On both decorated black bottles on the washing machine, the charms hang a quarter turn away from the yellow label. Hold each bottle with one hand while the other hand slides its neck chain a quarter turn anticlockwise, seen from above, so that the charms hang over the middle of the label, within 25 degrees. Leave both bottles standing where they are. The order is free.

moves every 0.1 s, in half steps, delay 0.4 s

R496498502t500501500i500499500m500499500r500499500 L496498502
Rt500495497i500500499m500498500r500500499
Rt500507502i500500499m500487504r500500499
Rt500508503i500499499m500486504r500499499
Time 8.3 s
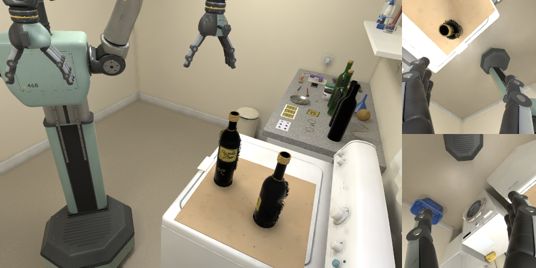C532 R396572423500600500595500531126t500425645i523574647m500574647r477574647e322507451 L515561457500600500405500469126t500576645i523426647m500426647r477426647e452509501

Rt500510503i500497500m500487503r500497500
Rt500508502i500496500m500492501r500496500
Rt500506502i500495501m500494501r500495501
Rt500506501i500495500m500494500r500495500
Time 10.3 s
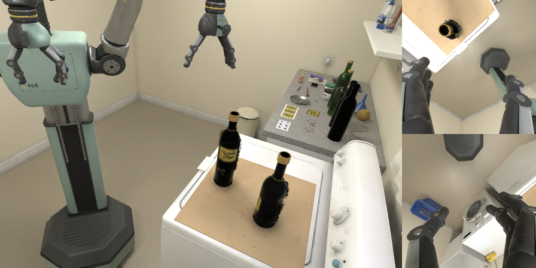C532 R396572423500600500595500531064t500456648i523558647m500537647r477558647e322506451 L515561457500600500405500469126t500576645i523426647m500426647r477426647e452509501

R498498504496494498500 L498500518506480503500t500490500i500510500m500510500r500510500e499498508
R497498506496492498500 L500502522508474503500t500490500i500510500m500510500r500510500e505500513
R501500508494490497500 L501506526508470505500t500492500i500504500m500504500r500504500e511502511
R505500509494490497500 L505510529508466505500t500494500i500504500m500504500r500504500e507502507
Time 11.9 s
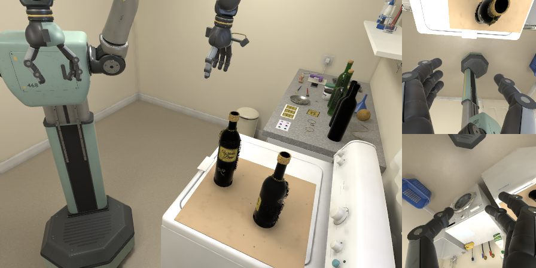C532 R404573430508599488585500553055t500464645i523558647m500536647r477558647e320506451 L521574476492600503457500410092t500556646i523446647m500446647r477446647e449507501

R521504524494490495500 L513542526500464498500t500502499
R521504524494488495500 L514542524500464500500
R524504523494488495500 L514544522500464502500
R523504525496490496500 L514544522500464504500
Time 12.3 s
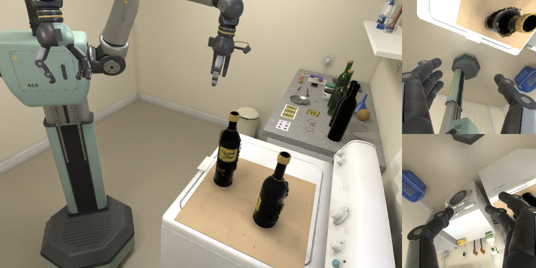C532 R409574435512598484580500560055t500464645i523558647m500536647r477558647e322506452 L525584482491600501488499401094t500556646i523445647m500445647r477445647e450509498

R523504525496490496500 L514542520499464508500
R523504527495488493500 L514542516499466512500
R523504527495488493500 L515542514497466512500
R523504525496490496500e515502512 L513542513495466513500
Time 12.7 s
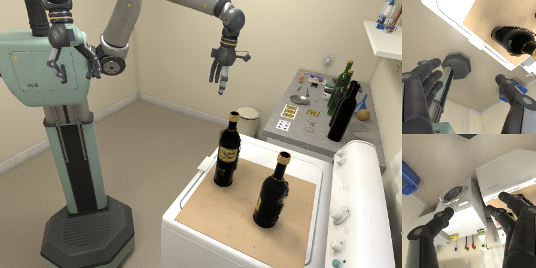C532 R415575439516597482575500566055t500464645i523558647m500536647r477558647e324506453 L529592486490599498512499401095t500557645i523445647m500445647r477445647e453510497

R523504525496490496500 L511542511493468513500
R523504525495490493500 L513542509491468513500
R523504525495488493500 L511542507490468515500
R522506522496488496500 L510540505488468515500
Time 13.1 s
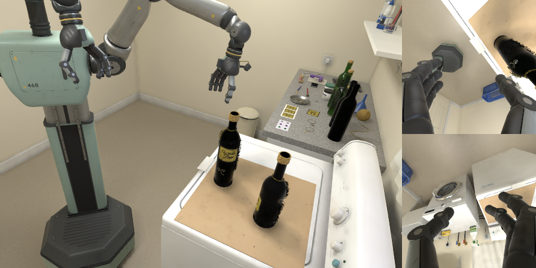C532 R422577445522596480568500573055t500464645i523558647m500536647r477558647e328506455 L533604490481598492541500409095t500557645i523445647m500445647r477445647e465515506

R522504522496488496500 L510538503489468513500
R522504522497490494500 L510538501487468513500e539538546
R520506520497490494500 L508538499485470512500e540544541
R520506520497488494500 L508536497485470512500e536546536
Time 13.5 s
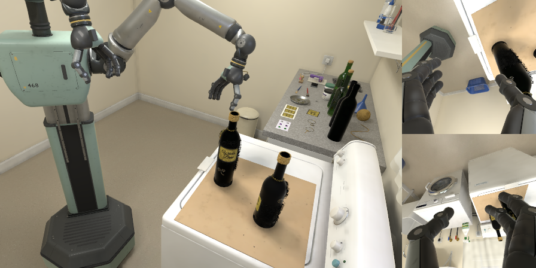C532 R427578450526594479563500578055t500464645i523558647m500536647r477558647e330507456 L536612491474595481559500420095t500557645i523445647m500445647r477445647e472520514

R520506520497488494500 L507536495483468512500e532544536
R518506520497490494500 L507534495481470512500e531544532
R516504518497490494500 L505534492481472510500e529544525
R516504518497488494500e515508494 L505532490481470510500e524540519
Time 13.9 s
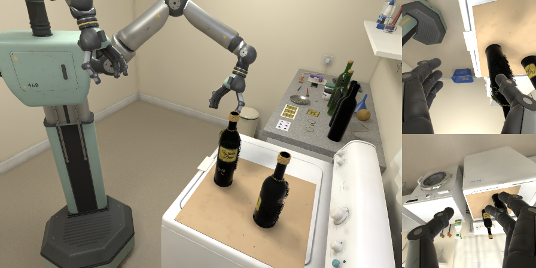C532 R433579454532592478556500583055t500464645i523558647m500536647r477558647e332507457 L538621490471589464577500436095t500557645i523445647m500445647r477445647e480527524

R514506516497488494500e518512486 L503530486479470510500e523538513
R513506511497490494500e516512486 L502530484477472508500e521536506
R511506511497490494500 L500530484477472506500e520534502
R511506511499488494500 L500526482477472506500e518532498
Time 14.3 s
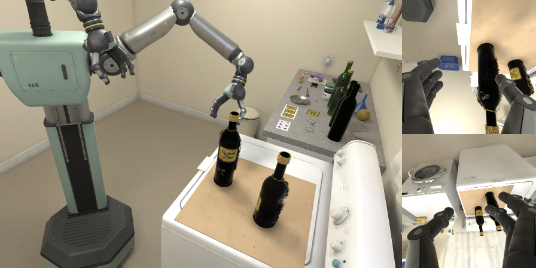C532 R438580458538590479549500587055t500464645i523558647m500536647r477558647e334508457 L541629488474580446589500455095t500557645i523445647m500445647r477445647e486536531

R509504511499488494500 L500524480475472503500e519532492
R505504507497490494500 L498524478475472503500e519532492
R504504504497490494500 L498520478476474501500e514528502
R502504502499490494500 L496516477478478500500
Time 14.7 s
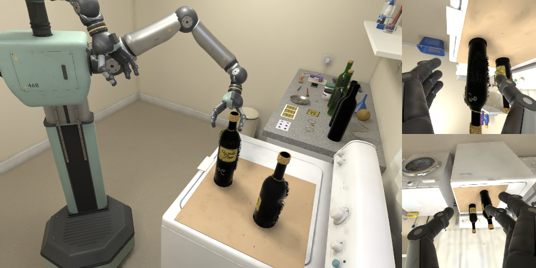C532 R441582460543588480542500591055t500464645i523558647m500536647r477558647e336510454 L542635484483568429597500476095t500557645i523445647m500445647r477445647e490543532

R500502502498492496500 L496512483484484500500
R498502502 L495506487488488499500
R498500502500498498500 L496502496
hold
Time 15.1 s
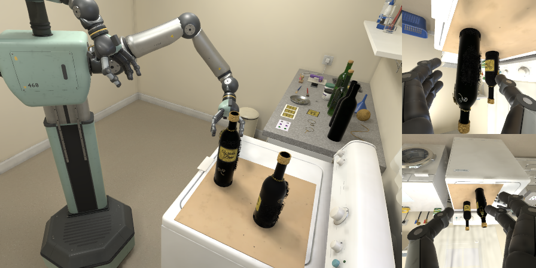C532 R444583461548586482534500594055t500464645i523558647m500536647r477558647e336511452 L543640478497553416600500496095t500557645i523445647m500445647r477445647e493548530

L498498502500500500500
hold
hold
hold
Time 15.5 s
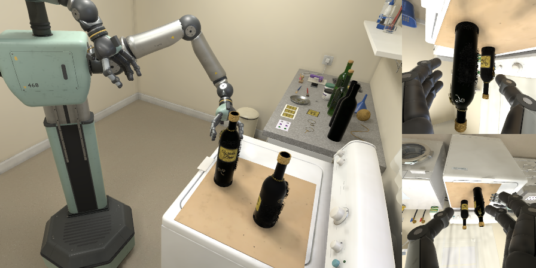C532 R444584462551585484531500595055t500464645i523558647m500536647r477558647e335511450 L543642476503547412600499504095t500557645i523445647m500445647r477445647e494550532

L496496502
L494494501
hold
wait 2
L495502489e505508489
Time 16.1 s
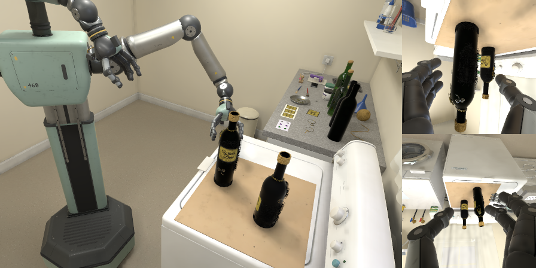C532 R444584462550585484531500595055t500464645i523558647m500536647r477558647e335511450 L543642476503547412600500504095t500557645i523445647m500445647r477445647e494550532

L493508475e509512477
L490514461e509512477
L487520448
L489526436
L491530431500500502500
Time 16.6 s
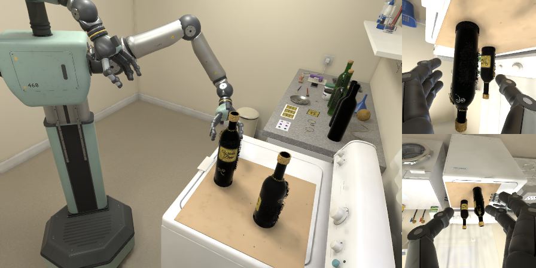C532 R444584462551585484531500595055t500464645i523558647m500536647r477558647e335511450 L542642474503547412600500504095t500557645i523445647m500445647r477445647e494551529

L495530433
L498528441
L497522453
L495514467
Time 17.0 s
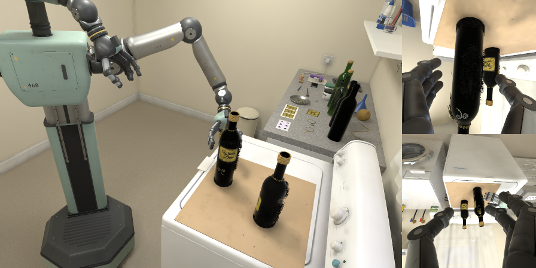C532 R444584461551585484531500595055t500464645i523558647m500536647r477558647e335511450 L541647463503547412600500504095t500557645i523445647m500445647r477445647e495552526

L498506486
hold
hold
L496496502
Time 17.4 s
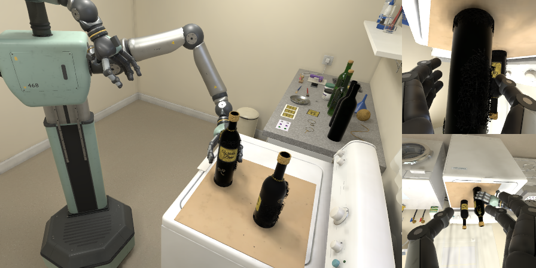C532 R444584462550585484531500595055t500464645i523558647m500536647r477558647e335511450 L541653450503547412600501503095t500557645i523445647m500445647r477445647e497558524

Lt500497500
Lt500494500i500504499m500504499r500504499
Lt500491500i500507499m500507499r500507499
Lt500489501i500510500m500510500r500510500
Lt500492500i500510500m500510500r500510500
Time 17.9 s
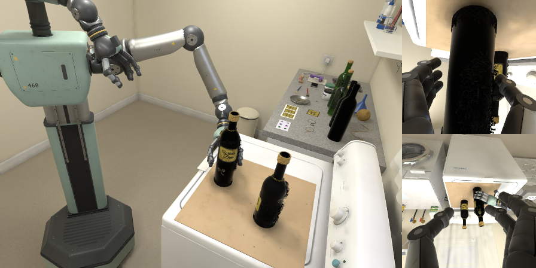C532 R444584462551585484531500595055t500464645i523558647m500536647r477558647e335511450 L540655448503547412600501504094t500557645i523445647m500445647r477445647e498558523

Lt500494500i500511500m500511500r500511500
Lt500507500i500511500m500511500r500511500
Lt500502500i500500501m500500501r500500501
Lt500491500i500501500m500502500r500501500
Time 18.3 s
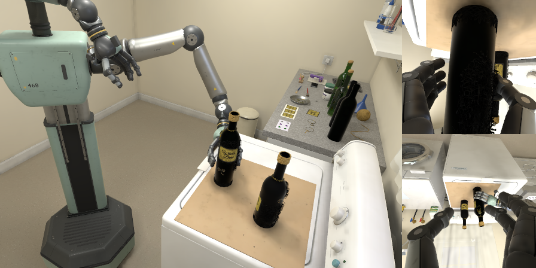C532 R444584462551585484531500595055t500464645i523558647m500536647r477558647e335511450 L540655448503547412600501504075t500547645i523454647m500454647r477454647e498558523

Lt500479498i500506499m500507499r500505499
Lt500474496i500513498m500514498r500513498
Lt500476496i500516498m500517498r500513498
Lr500513498
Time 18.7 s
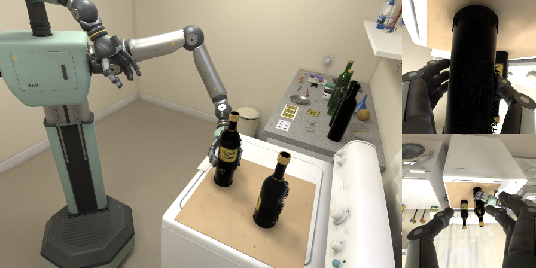C532 R444584462551585484531500595055t500464645i523558647m500536647r477558647e335511450 L540654448503547412600501504072t500549645i523460647m500460647r477461647e498558523

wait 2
L498494502t500476496
L498492502
L498488500
L496482500
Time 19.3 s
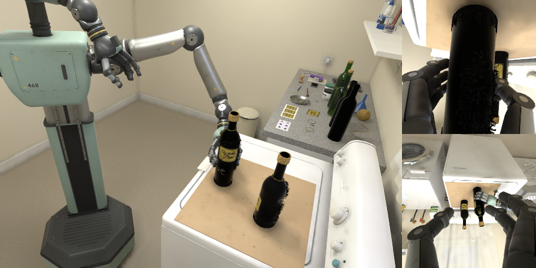C532 R444584462551585484531500595055t500464645i523558647m500536647r477558647e335511450 L540655448503547412600501504067t500545645i523461647m500460647r477463646e498558523

L496474502
L494472501
L488472503498504498500
L479474506498506498500
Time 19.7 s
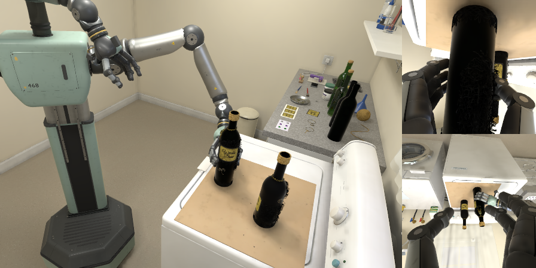C532 R444584462550585484531500595055t500464645i523558647m500536647r477558647e335511450 L541653448503547412600501504067t500545645i523461647m500460647r477463646e497557523

L467480506500510500500
L453484507500514500500
L441490510500518500500
L428492512500522500500
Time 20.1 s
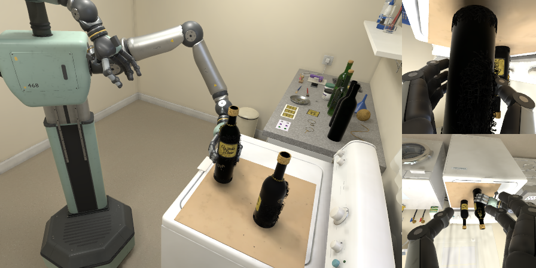C532 R444584462551585484531500595055t500464645i523558647m500536647r477558647e335511450 L539649448502546411600500502067t500545645i523461647m500460647r477463646e496554522

L416496513500526500500
L408496514500528500500
L406496514500528500500
L406496514500528500500e495490487
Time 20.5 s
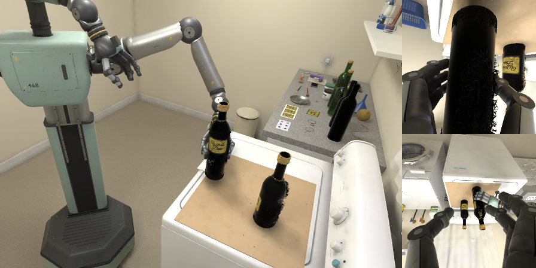C532 R444584462550585484531500595055t500464645i523558647m500536647r477558647e335511450 L526647450490547412599500488067t500545645i523461647m500460647r477463646e494550520

L408496514500530500500e495492487
L406496514500530500500
L408496514500528500500
L406496514500530500500
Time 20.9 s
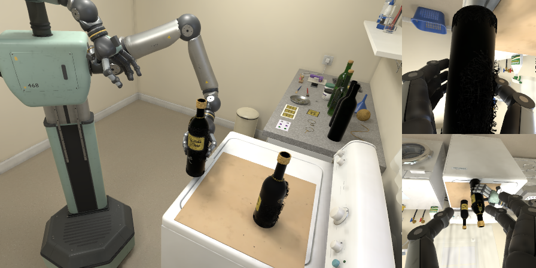C532 R444584462550585484531500595055t500464645i523558647m500536647r477558647e335511450 L509647452474547416596500471067t500545645i523461647m500460647r477463646e493547517

L406496514500530500500
L408496512500528500500
L414496511500526500500
L422496512500524500500
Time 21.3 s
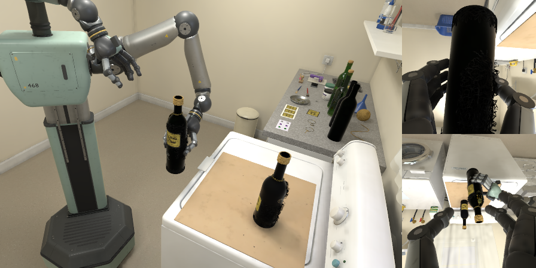C532 R444584462550585484531500595055t500464645i523558647m500536647r477558647e335511450 L489647455457547423587500451067t500545645i523461647m500460647r477464646e491544512

L436496511500520500500
L449496509500516500500
L463496506500512500500
L475496505502508500500
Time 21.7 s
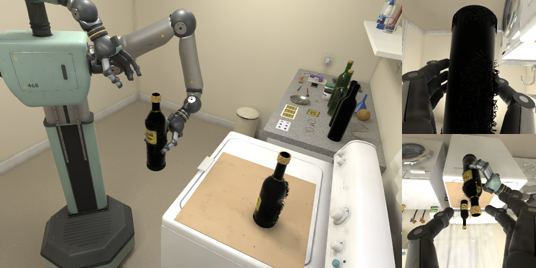C532 R444584462550585484531500595055t500464645i523558647m500536647r477558647e335511450 L469647458442547434575500434067t500545645i523461647m500460647r477463646e489542504

L486496502
L494496501500502500500
hold
hold
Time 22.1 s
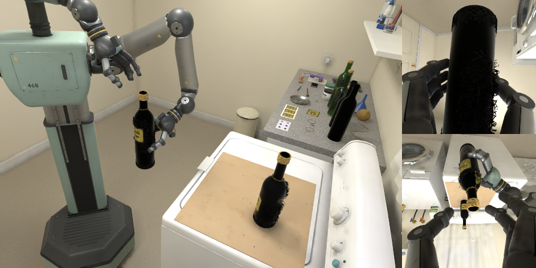C532 R444584462550585484531500595055t500464645i523558647m500536647r477558647e335511450 L459648459435547440568500426067t500545645i523461647m500460647r477463646e487541498

hold
Re514514481
Re524530460
Re531540453
R498498502e535544456
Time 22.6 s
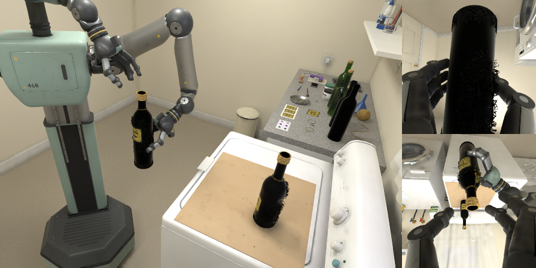C532 R444584462550585484531500595055t500464645i523558647m500536647r477558647e335511450 L459648459434547441567500425067t500545645i523461647m500460647r477464646e486541497

Re537544460
Re536546464
R498500504e533544471
R502510502
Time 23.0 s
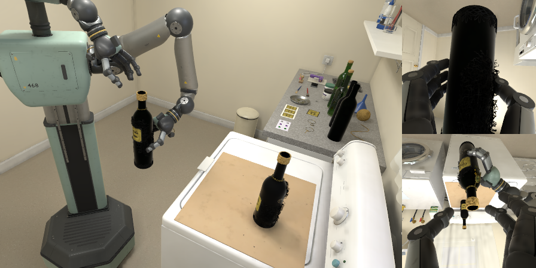C532 R444584462550585484531500595055t500464645i523558647m500536647r477558647e339516443 L458648459434547441567500425067t500545645i523461647m500460647r477464646e486541497

R508520501
R516534500
R522544498
R529554495e528522501
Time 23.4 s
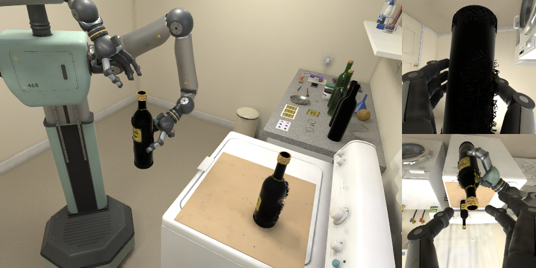C532 R444584462550585484531500595055t500464645i523558647m500536647r477558647e346526435 L459648459434547441567500425067t500545645i523461647m500460647r477464646e486541497

R531556493
R525546493 L498496502
R510524497
R500504500
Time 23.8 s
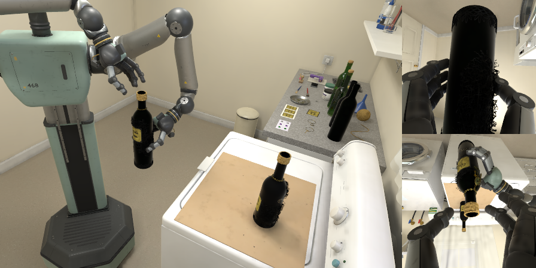C532 R448591461550585483531500595055t500464645i523558647m500536647r477558647e350530434 L458648459434547441567500425067t500545645i523461647m500460647r477464646e486541497

hold
hold
hold
R496502502498500496500
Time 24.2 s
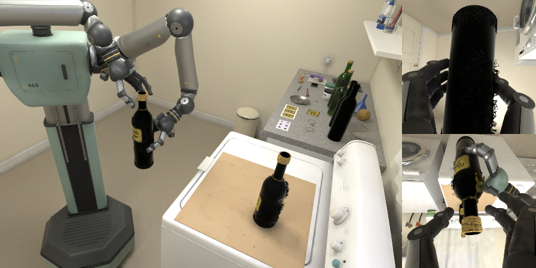C532 R454601459550585483531500595055t500464645i523558647m500536647r477558647e355534434 L459648459434547441567500425067t500545645i523461647m500460647r477464646e486540497

R496506504497500492500
R498512502495502487500
R500514500494502483500
R504516500494502481500
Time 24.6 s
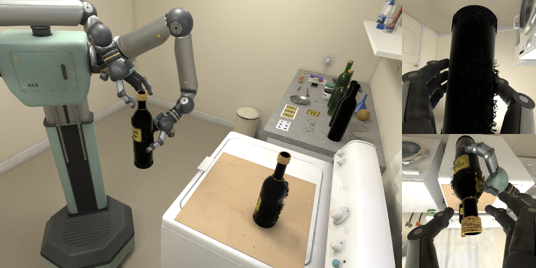C532 R454601459550585483531500595055t500464645i523558647m500536647r477558647e355534434 L459647459434547441567500425067t500545645i523461647m500460647r477464646e486540497

R506518499494502481500
R506516499496502483500
R506512499497502488500
R502506500
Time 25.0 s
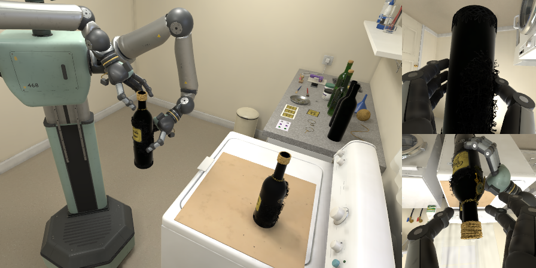C532 R455604459559578480532501595055t500464645i523558647m500536647r477558647e354536431 L459648459434547441567500425067t500545645i523461647m500460647r477464646e486540497

R498500502498500498500
hold
hold
R498500502
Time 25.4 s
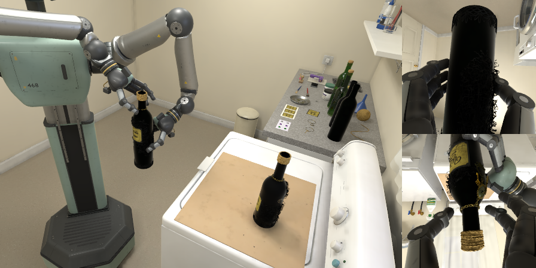C532 R457607459566571477534500594055t500464645i523558647m500536647r477558647e355538430 L459648459434547441567500425067t500545645i523461647m500460647r477464646e486540497

R498504500
hold
hold
hold
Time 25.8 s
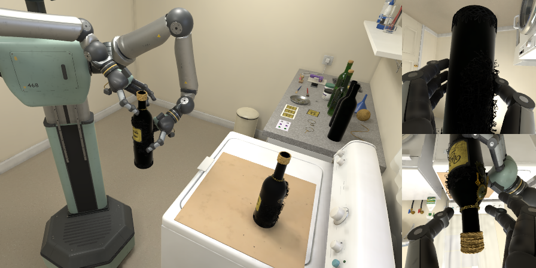C532 R457608459567571476534500594055t500464645i523558647m500536647r477558647e355538430 L459648459434547441567500425067t500545645i523461647m500460647r477464646e486540497

hold
Rt500508500m500495500
Rm500498501
Rt500507500m500497501
Rt500507500m500497501
hold
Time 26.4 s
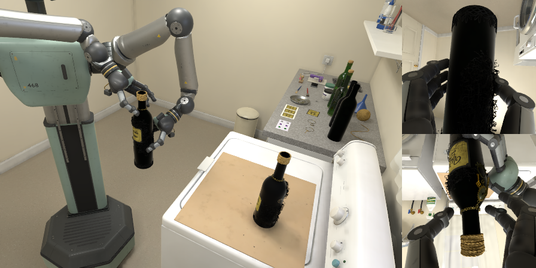C532 R458608458567571476534500594053t500465645i523558647m500535647r477558647e355539430 L459648459434547441567500425067t500545645i523461647m500460647r477464646e486540497

Rm500497501
Rm500497501
hold
Rm500497501
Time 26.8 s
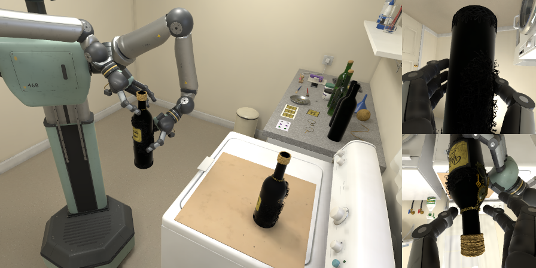C532 R458608458566571476534500594042t500473645i523558647m500532648r477558647e355539430 L459648459434547441567500425067t500545645i523461647m500460647r477464646e486540497

Rm500496501
Rm500496500
Rm500495500
R496498502500498500500
R496498502500490498500t500501499m500496499
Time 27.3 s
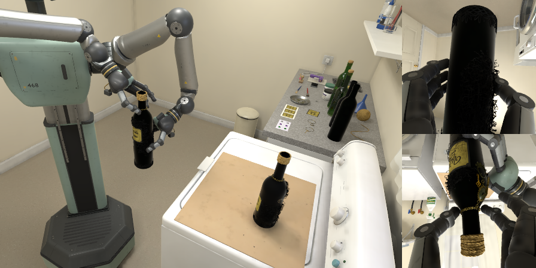C532 R458608458566571476534500594036t500475645i523558647m500529649r477558647e355539430 L459648459434547441567500425067t500545645i523461647m500460647r477464646e486540497

R496498500500482498500
R494498497498474498500
R494496497498466498500
R496496498500464498500t500502499
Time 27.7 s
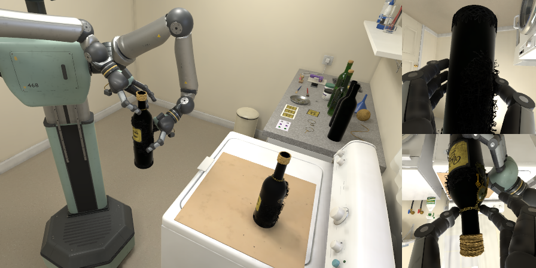C532 R458608458567571477532500595033t500475645i523558647m500525650r477558647e354539429 L459648459434547441567500425067t500545645i523461647m500460647r477463646e486540497

R496496498500464498500t500503499e466524460
R496496498500464498500
R498496498500464498500
R498498498500464496500
